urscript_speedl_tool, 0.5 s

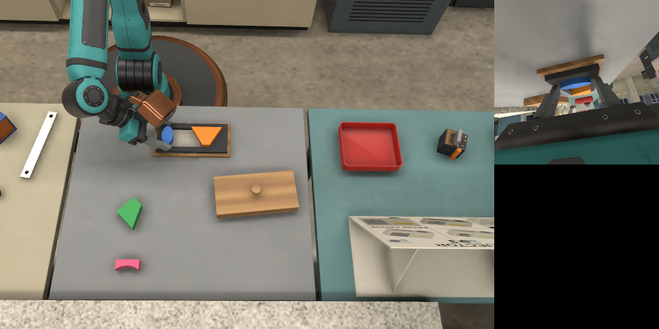R -172 1016 580, 73 69 0, 0 0 100, 65. Camera 1050, 3 90 44, 100 -3 0

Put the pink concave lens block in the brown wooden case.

speedl(in_tool([-0.045, -0.036, -0.055, 0.11, 0.00, 0.11]), a=5)
rq_move(83)
